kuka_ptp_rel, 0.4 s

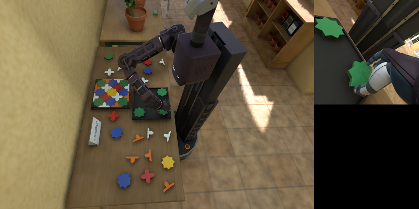R joints 68 5 -113 109 98 -70 -87, 185 53 47, 0 0 -100, -99 -13 0, 38, tips 13 5 105, 13 72 105, 5 38 52, -8 36 47, -18 35 43. Torso joints 739. Base. Camera 448 542 979, -21 -49 -85, -95 31 6

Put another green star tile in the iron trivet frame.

PTP_REL {A1 -1.72, A2 -0.66, A3 -0.99, A4 -2.07, A5 -1.27, A6 0.55, A7 -0.93}
GRIP(23.4)
SET_thumb({thumb_x -0.6, thumb_y -3.4, thumb_z 0.6})
SET_index({index_x -0.6, index_y 2.6, index_z 0.9})
